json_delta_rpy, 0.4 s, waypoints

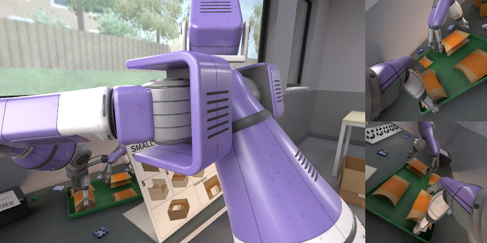R 552 -36 45, -9 -5 -99, 34 94 -8, 96, tips 15 -12 123, 21 102 125, 4 106 126, -13 107 122. L 522 134 46, -7 3 -100, -92 39 8, 96, tips 15 12 123, 21 -105 124, 4 -106 126, -13 -107 122. Base. Camera -152 450 477, 58 -78 -22, -80 -60 2

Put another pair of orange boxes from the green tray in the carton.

{"right": {"position": {"x": -0.4, "y": -0.5, "z": 0.0}, "grip": 0.90, "thumb": {"thumb_x": 0.0, "thumb_y": 13.0, "thumb_z": 2.0}, "index": {"index_x": 0.0, "index_y": -6.5, "index_z": 0.0}, "middle": {"middle_x": 0.0, "middle_y": -8.5, "middle_z": 0.0}, "ring": {"ring_x": 0.0, "ring_y": -8.5, "ring_z": 0.0}}, "left": {"position": {"x": -0.6, "y": 0.1, "z": -0.1}, "grip": 0.96, "thumb": {"thumb_x": 0.0, "thumb_y": -7.0, "thumb_z": 1.0}, "index": {"index_x": 0.0, "index_y": 7.0, "index_z": 1.0}, "middle": {"middle_x": 0.0, "middle_y": 8.0, "middle_z": -1.0}, "ring": {"ring_x": 0.0, "ring_y": 8.5, "ring_z": 0.0}}}
